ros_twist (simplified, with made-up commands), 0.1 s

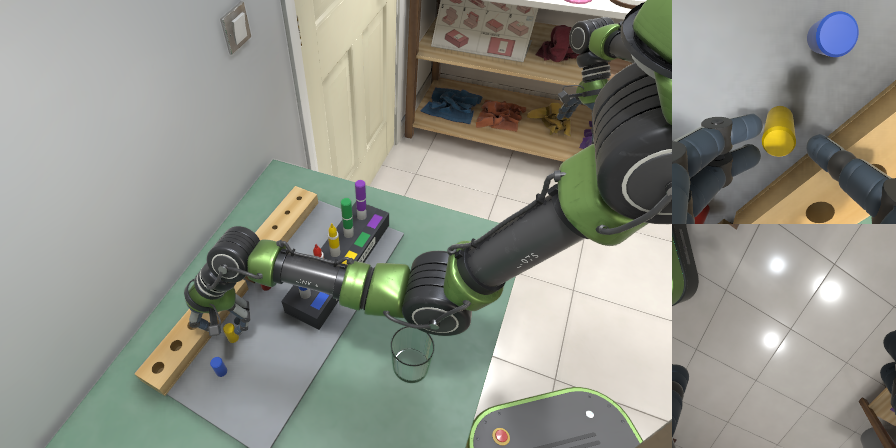R 660 -186 82, 0 0 -100, 100 0 0, 126, tips 0 -75 146, 12 74 147, -12 74 147. L 332 758 60, 0 0 -100, 4 100 0, 30, tips 0 24 145, 12 -23 146, -12 -23 146. Base. Camera -204 573 935, 64 -8 -76, -20 -98 -8

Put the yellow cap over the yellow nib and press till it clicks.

right_twist: {linear: {x: 0.000, y: 0.000, z: 0.000}, angular: {x: 0.00, y: 0.00, z: 0.00}}
right_gripper: {position: 0.126}
right_thumb: {thumb_x: 0.000, thumb_y: 0.000, thumb_z: 0.000}
right_index: {index_x: 0.000, index_y: 0.000, index_z: 0.000}
right_middle: {middle_x: 0.000, middle_y: 0.000, middle_z: 0.000}
left_twist: {linear: {x: 0.000, y: 0.000, z: -0.006}, angular: {x: 0.00, y: 0.00, z: 0.00}}
left_gripper: {position: 0.021}
left_thumb: {thumb_x: 0.000, thumb_y: 0.000, thumb_z: 0.000}
left_index: {index_x: 0.000, index_y: 0.000, index_z: 0.000}
left_middle: {middle_x: 0.000, middle_y: 0.000, middle_z: 0.000}
cmd_vel: {linear: {x: 0.000, y: 0.000}, angular: {z: 0.00}}
